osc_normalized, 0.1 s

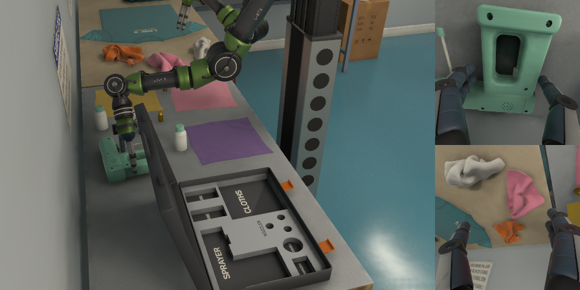R 278 -549 243, 18 -29 -94, 36 91 -21, 126, tips 0 -75 146, 12 74 147, -12 74 147. L 591 246 47, 0 0 -100, -16 99 0, 108, tips 0 63 147, 12 -63 148, -12 -63 148. Base. Camera 563 1454 884, -18 -81 -56, -98 22 0

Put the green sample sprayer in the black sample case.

[0.000, 0.000, 0.000, 0.000, 0.000, 0.000, -1.00, 0.000, 0.000, 0.000, 0.000, 0.000, 0.000, 0.000, 0.000, 0.000, -0.002, 0.004, -0.004, 0.000, 0.000, 0.000, -0.73, 0.000, -0.032, 0.006, 0.000, 0.027, 0.006, 0.000, 0.027, 0.006, 0.000, 0.000, 0.000]
